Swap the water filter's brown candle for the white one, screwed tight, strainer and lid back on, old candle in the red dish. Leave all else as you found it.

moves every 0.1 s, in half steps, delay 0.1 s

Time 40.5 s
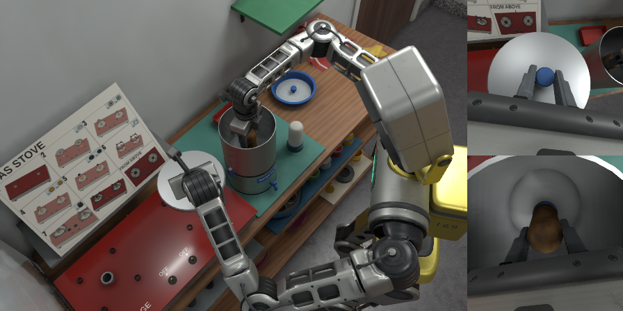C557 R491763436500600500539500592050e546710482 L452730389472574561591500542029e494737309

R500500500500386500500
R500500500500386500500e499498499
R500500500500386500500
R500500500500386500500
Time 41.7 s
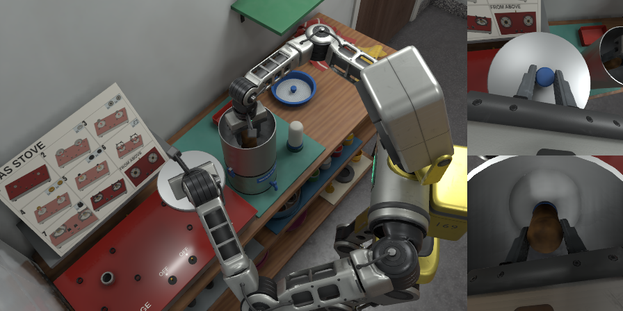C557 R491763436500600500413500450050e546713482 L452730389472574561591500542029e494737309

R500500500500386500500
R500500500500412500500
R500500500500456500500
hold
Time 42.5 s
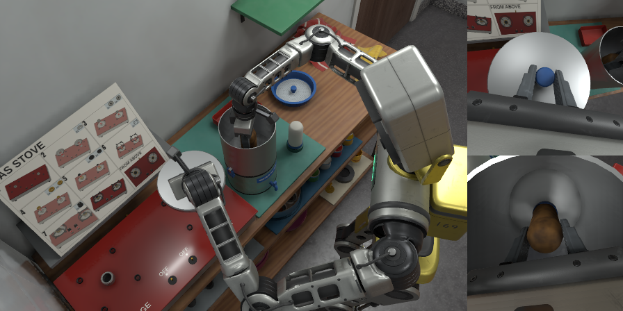C557 R491762436500600500477500403051e546714482 L452730389472574561591500542029e495737309

hold
R500500500500508500500
R500500500500546500500
R500500500500588500500
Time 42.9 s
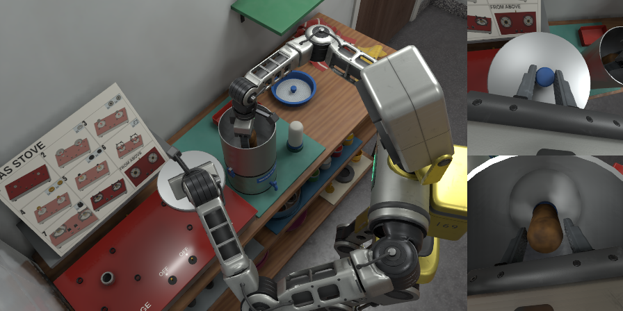C557 R491763436500600500475500403060e546714482 L452730389472574561591500542029e494737309

R500500500500610500500e500494500
R500500500500614500500
R500500500500614500500
R500502500500614500500
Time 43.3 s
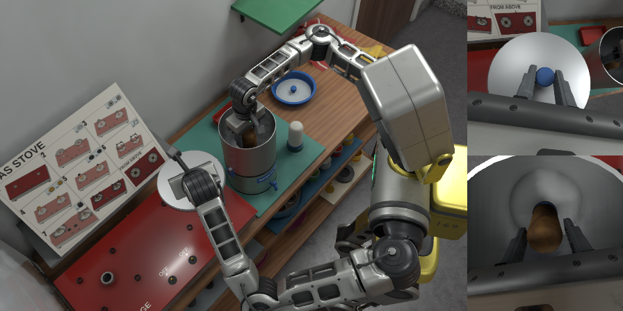C557 R491762436500600500418500443060e546713482 L452730389472574561591500542029e495736308

R500500500500614500500e504490502
R500498500501614501500
R500498500500614500500
R501500499500612500500
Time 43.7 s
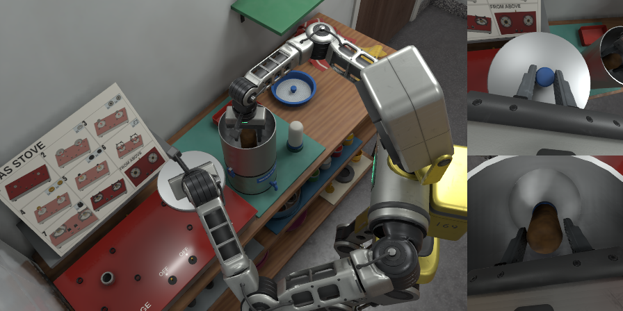C557 R491763436500600500403500523060e546711482 L452730389472575561591500542029e494737309

R500502500500614500500
R500500500500614500500
R500500500500614500500
R500500500500614500500e503488500
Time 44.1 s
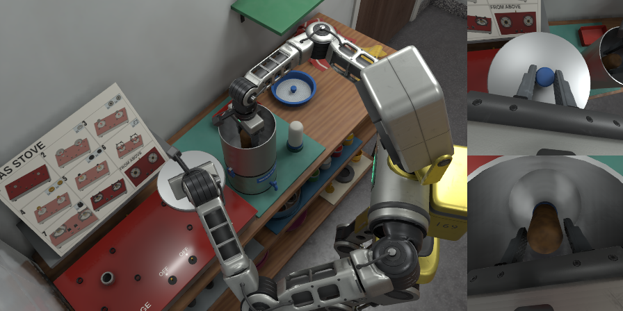C557 R491763436500600500451500587060e546711482 L452730389472574561591500542029e494737309

R500500500500614500500
R500498500500614500500
R500500500500614500500
R500500500500614500500
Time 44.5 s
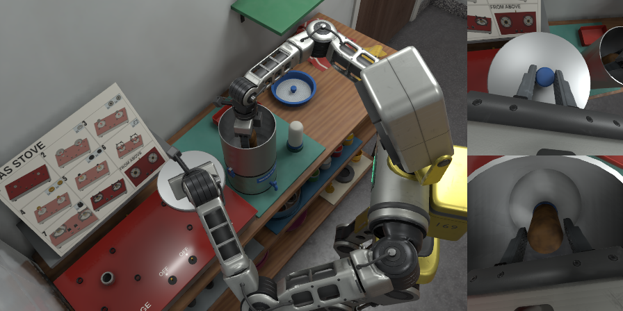C557 R491762436500600500532500595060e546709482 L452730389472574561591500542029e494737309

R500500500500614500500
R500500500500612500500
R501500499500612500500
R501500499500614500500e501486499
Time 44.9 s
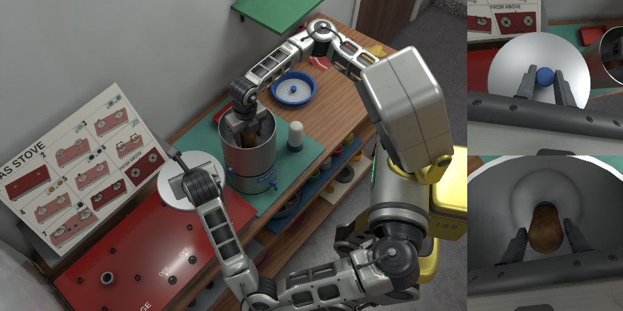C557 R491763436500600500591500541060e547708482 L452730389472574561591500542029e494737309

R501500501500614500500
R500500500500606500500
R500500500500568500500
R500500500500526500500
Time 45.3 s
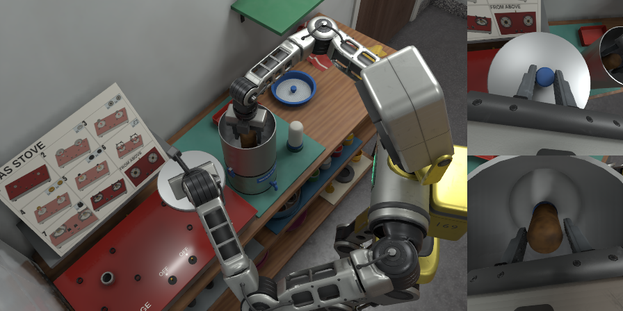C557 R491763436500600500592500462060e547706482 L452730389472574561591500542029e494737309

hold
R500500500499500499460
R500500500499500499460
R500500500500500500460
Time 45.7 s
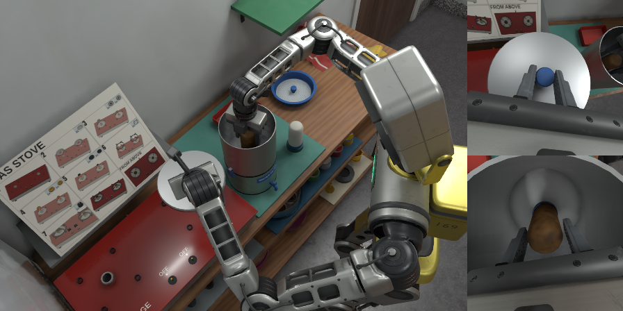C557 R491763436500600500587500451049e547706482 L452730389472574561591500542029e494737309

R500500500500500500490
R500500500500492500490
R500500500500454500490
R500498500500414500500
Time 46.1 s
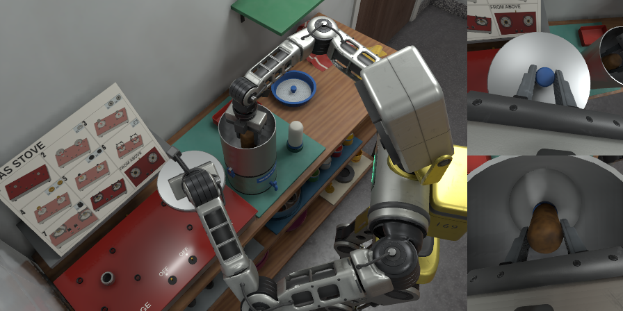C557 R491763436500600500588500453050e547706482 L452730389472574561591500542029e494737309

R500498500500392500500
R500498500500388500500
R500498500500388500500
R500498500500388500500
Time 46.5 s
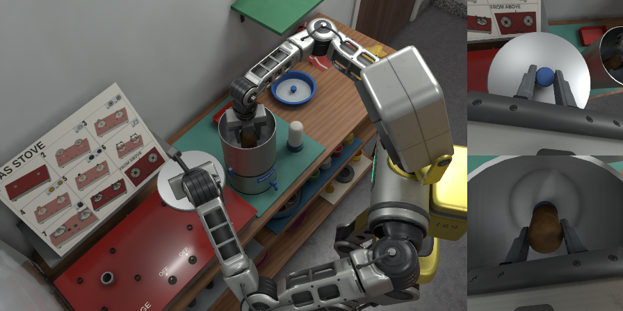C557 R491763436500600500598500522050e547708482 L452730389472574561591500542029e494737309

R500498500500388500500e499500499
R500498500500388500500
R500498500500388500500
R500498500500388500500
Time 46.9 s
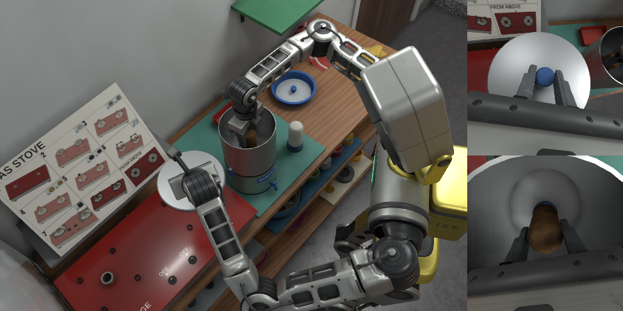C557 R491762436500600500551500586050e546709482 L452730389472574561591500542029e494737309

R500498500500388500500
R500498500500390500500
R500498500500390500500
R500498500500388500500e500498500
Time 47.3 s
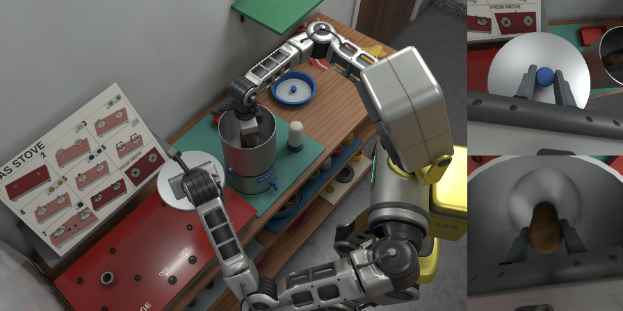C557 R491762436500600500473500596050e546711482 L452730389472574561591500542029e494737309

R500498500500388500500
R500498500500388500500
R500498500500388500500
R500498500500388500500
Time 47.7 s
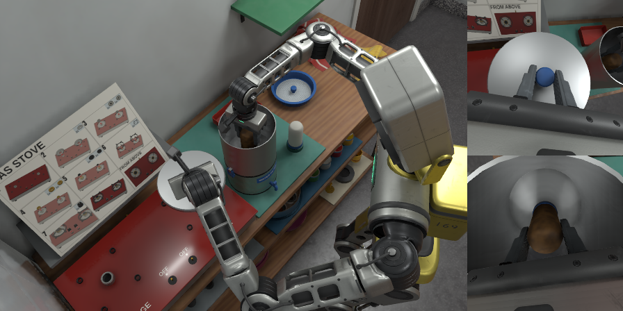C557 R491762436500600500411500546050e546711482 L452730389472574561591500542029e494737309

R500498500500388500500
R500498500500392500500
R500492500500418500500
R500486500500448500500
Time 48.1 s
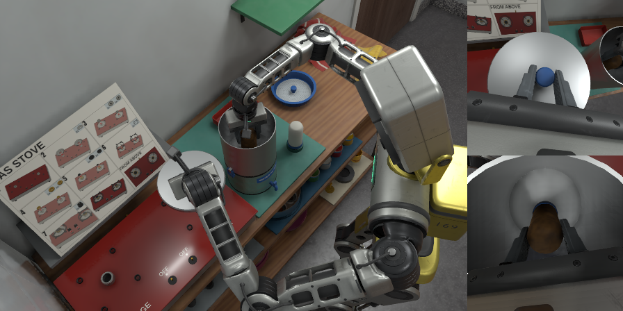C557 R491762436500600500405500468050e546713482 L452730389472574561591500542029e494737309

R500486500500474500500
hold
hold
hold
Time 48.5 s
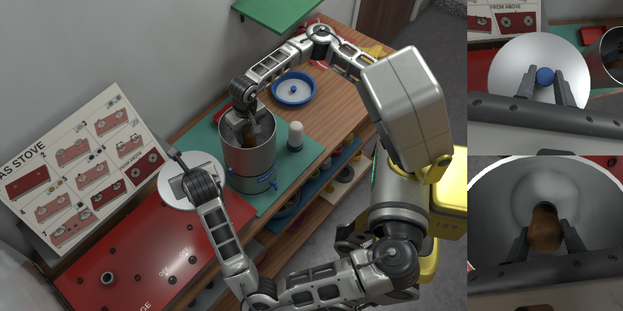C557 R491760436500600500416500445050e546712482 L452730389472574561591500542029e494737309

R501476499
R501448499e503468497
R500418500
R503402506499502501500
